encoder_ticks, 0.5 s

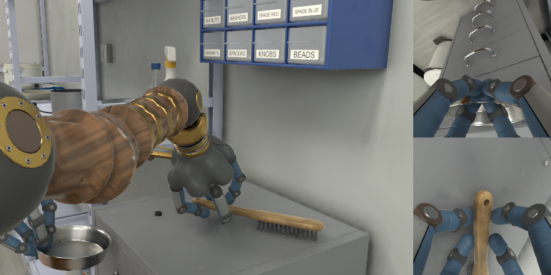R joints 42 24 -88 93 16 -58 59, 671 63 39, 48 35 -81, 88 -24 42, 34, tips 0 -27 179, 28 0 179, 0 26 179, -28 -1 180. L joints -67 -45 19 126 4 -60 -17, 336 144 -6, 35 -22 -91, -26 91 -31, 4, tips 0 12 178, 10 0 179, -1 -11 179, -10 -1 179. Torso joints 512. Camera 253 -629 350, 48 85 -21, 87 -49 1
2524,2318,1045,3105,2226,1389,2715,34,0,-27,179,28,0,179,0,26,179,-28,-1,180,1288,1531,2261,3481,2094,1368,1857,4,0,12,178,10,0,179,-1,-11,179,-10,-1,179,512

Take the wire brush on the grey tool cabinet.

2439,2364,1098,3080,2275,1309,2738,52,0,-37,179,38,0,179,0,37,179,-38,0,179,1289,1530,2261,3481,2093,1371,1857,0,0,-12,162,-22,-7,156,4,25,152,26,2,150,513
